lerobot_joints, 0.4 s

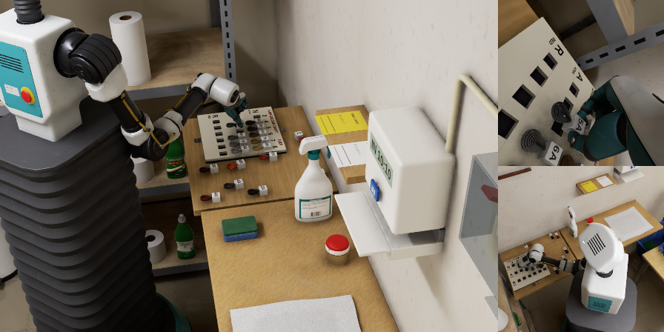R joints 16 2 87 17 -62 -50, 556 -221 875, 26 -23 -94, 75 66 4, 7, tips 15 32 124, 15 64 125, 6 45 62, -10 42 56, -22 42 51. Torso joints 454. Base. Camera -1058 -1338 2092, 67 46 -58, 53 -85 -5
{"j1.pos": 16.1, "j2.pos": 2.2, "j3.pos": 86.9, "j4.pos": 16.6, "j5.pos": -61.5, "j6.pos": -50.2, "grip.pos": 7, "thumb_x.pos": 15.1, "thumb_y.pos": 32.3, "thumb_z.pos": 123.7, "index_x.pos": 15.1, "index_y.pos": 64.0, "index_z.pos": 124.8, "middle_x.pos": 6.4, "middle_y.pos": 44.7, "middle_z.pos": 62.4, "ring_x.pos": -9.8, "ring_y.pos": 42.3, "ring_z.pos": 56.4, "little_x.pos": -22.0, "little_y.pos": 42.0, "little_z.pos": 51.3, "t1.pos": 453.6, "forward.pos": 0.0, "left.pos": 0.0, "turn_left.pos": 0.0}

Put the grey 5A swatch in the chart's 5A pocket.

{"j1.pos": 16.0, "j2.pos": 1.7, "j3.pos": 85.0, "j4.pos": 16.4, "j5.pos": -59.6, "j6.pos": -50.9, "grip.pos": 0, "thumb_x.pos": 16.1, "thumb_y.pos": 44.9, "thumb_z.pos": 119.7, "index_x.pos": 16.9, "index_y.pos": 51.0, "index_z.pos": 120.9, "middle_x.pos": 6.4, "middle_y.pos": 44.8, "middle_z.pos": 62.2, "ring_x.pos": -9.9, "ring_y.pos": 42.5, "ring_z.pos": 56.3, "little_x.pos": -21.4, "little_y.pos": 41.3, "little_z.pos": 51.8, "t1.pos": 453.6, "forward.pos": 0.0, "left.pos": 0.0, "turn_left.pos": 0.0}
